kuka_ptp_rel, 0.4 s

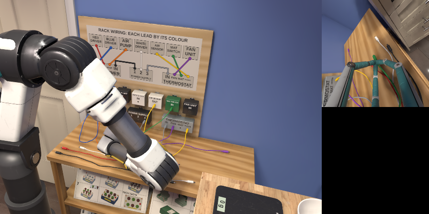R joints 1 39 -51 103 -14 -102 -56, 384 -414 808, 21 -71 -67, -20 64 -74, 0, tips 0 -3 200, 4 4 201, -5 3 200. Torso joints 514. Base. Camera -521 -507 1629, 86 12 -50, 17 -99 4

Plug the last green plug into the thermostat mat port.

PTP_REL {A1 1.21, A2 5.12, A3 -1.97, A4 4.11, A5 -2.94, A6 4.72, A7 -4.18}
GRIP(57.5)
SET_thumb({thumb_x 0.0, thumb_y 12.5, thumb_z -7.9})
SET_index({index_x -15.0, index_y -8.5, index_z -12.4})
SET_middle({middle_x 14.9, middle_y -8.6, middle_z -12.2})
